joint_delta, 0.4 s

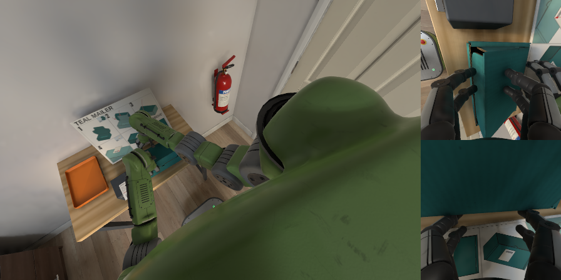R joints -18 24 33 29 32 -91 -44, 623 2 62, 14 13 -98, 3 99 13, 97, tips 19 -56 147, 18 56 147, -18 56 147, -18 -56 147. L joints -24 -18 39 88 138 108 -15, 484 52 103, 36 -2 -93, 93 -6 36, 50, tips 19 32 146, 18 -34 147, -18 -33 147, -18 32 146. Torso joints 841. Base. Camera 84 -40 820, 39 -30 -87, -61 -79 0

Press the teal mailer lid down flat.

R499496503502499498500499t500500500i500500500m500500500r500500500 L507514513464485567463523t500514500i500492500m500492499r500513500 B500500500
